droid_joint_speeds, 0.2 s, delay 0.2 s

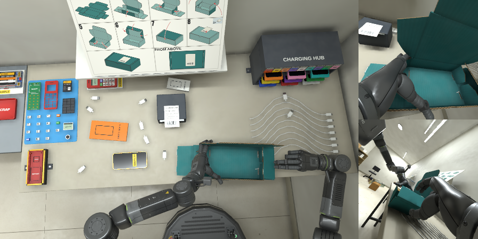R joints 28 33 3 65 125 -100 -84, 456 -273 898, 8 85 -52, 5 52 85, 58, tips 15 10 124, 24 83 125, 6 83 125, -10 40 66, -22 39 60. L joints 64 35 -83 110 25 -46 119, 487 -34 866, 4 -77 -64, -98 -14 12, 96, tips 19 38 105, 21 -130 107, 5 -131 108, -9 -33 67, -19 -33 64. Torso joints 267. Base. Camera 421 125 1984, 22 -1 -98, -6 -100 0

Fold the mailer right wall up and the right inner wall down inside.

[-0.01, 0.07, -0.16, 0.46, -0.31, 0.28, 0.31, 0.39, 0.000, 0.000, 0.000, 0.000, 0.000, 0.000, 0.000, 0.000, 0.000, 0.000, 0.000, 0.000, 0.000, 0.000, 0.000, 0.00, 0.00, 0.00, 0.00, 0.00, 0.00, 0.00, 0.00, 0.000, 0.000, 0.000, 0.000, 0.000, 0.000, 0.000, 0.000, 0.000, 0.000, 0.000, 0.000, 0.000, 0.000, 0.000, 0.000, 0.000, 0.000, 0.00]
